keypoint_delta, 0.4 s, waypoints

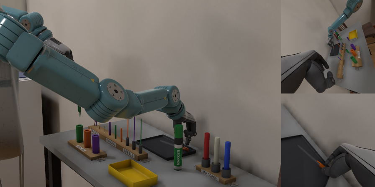R 153 572 1497, 4 100 4, 72 -5 69, 4, tips 15 33 124, 16 60 125, 6 44 74. L -282 375 1683, 10 99 -3, -96 10 24, 5, tips 18 -32 106, 18 -61 108, 6 -44 75. Base. Camera 1384, 0 26 97, 100 -1 0

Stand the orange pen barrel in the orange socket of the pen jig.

R495512505502499503496500497t500504500i500494500m500500500 L500500500496500501505499499t500500500i500500500m500499500 B500500500
